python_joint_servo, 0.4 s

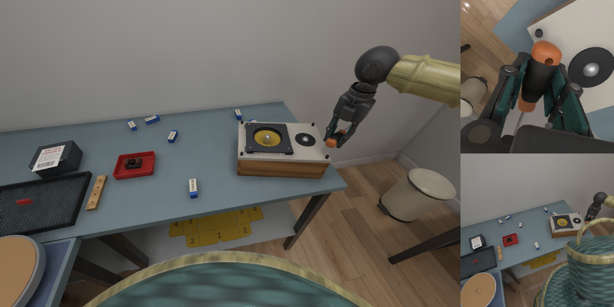R joints 121 65 70 119 -75 -91 -85, 616 -327 165, 0 0 -100, 69 73 0, 32. Torso joints 519. Base. Head 3 46. Camera 130 3 568, 69 4 -72, 6 -100 0
arm.servo_j([2.104, 1.140, 1.214, 2.075, -1.314, -1.583, -1.489])
arm.gripper.move(0.032)
torso.move(0.519)
base.move(0.000, 0.000, 0.000)
head.move(0.058, 0.802)

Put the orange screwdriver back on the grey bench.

arm.servo_j([2.103, 1.128, 1.212, 2.070, -1.311, -1.588, -1.494])
arm.gripper.move(0.000)
base.move(0.000, 0.000, 0.151)
